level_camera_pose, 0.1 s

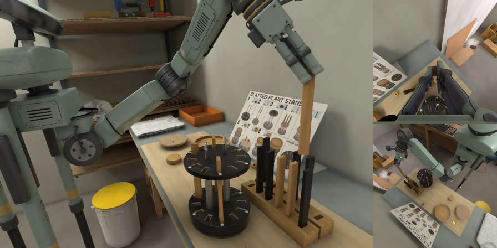R 244 51 445, 57 80 -18, -30 0 -95, 8. Base. Camera 1272, -3 31 95, 100 9 0
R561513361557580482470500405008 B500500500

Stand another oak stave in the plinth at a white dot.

R548513364554581477461500408000
